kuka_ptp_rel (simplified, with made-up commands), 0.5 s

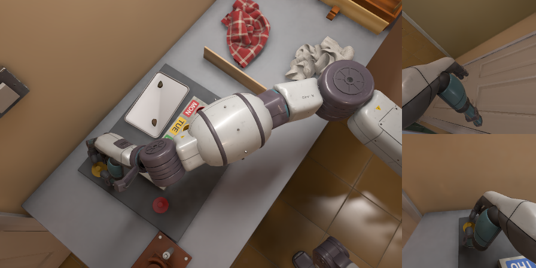R joints 123 3 -92 81 45 -56 108, 833 360 45, 7 57 -82, 100 -7 3, 13, tips 24 35 133, 26 82 135, 8 54 93. L joints 97 115 -30 134 -124 93 0, 493 657 439, 91 36 -18, 40 -81 43, 119, tips 21 14 152, 30 -130 154, 6 -130 154. Torso joints 277. Base. Camera 551 271 870, 22 -22 -95, -62 -78 4

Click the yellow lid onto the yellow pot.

R: PTP_REL {A1 -2.16, A2 -1.32, A3 -0.31, A4 -2.26, A5 -2.06, A6 0.87, A7 0.32}
R: GRIP(5.1)
R: SET_thumb({thumb_x 0.2, thumb_y 4.1, thumb_z 0.0})
R: SET_index({index_x 1.1, index_y -8.1, index_z 0.1})
L: PTP_REL {A1 0.01, A2 0.01, A3 0.05, A4 0.04, A5 0.03, A6 0.04, A7 0.00}
